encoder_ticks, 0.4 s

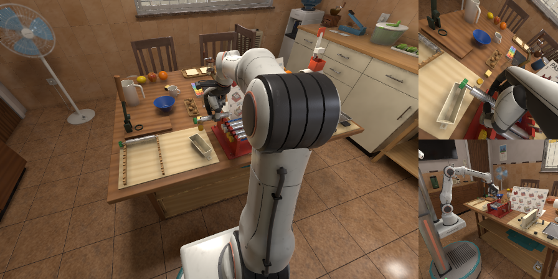R joints 13 12 98 -6 57 -35, 626 -82 152, -24 0 -97, 97 5 -24, 8, tips 24 46 154, 26 87 156, 9 64 89, -14 60 80, -31 59 72. Torso joints 367. Base. Head -18 46. Camera 18 132 675, 66 -21 -72, -30 -95 0
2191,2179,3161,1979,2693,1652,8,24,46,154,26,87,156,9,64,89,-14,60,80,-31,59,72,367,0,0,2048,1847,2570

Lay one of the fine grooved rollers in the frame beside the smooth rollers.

2287,2296,3008,1959,2800,1520,0,26,57,150,27,76,151,9,64,89,-15,60,80,-31,59,72,367,0,0,2048,1848,2570
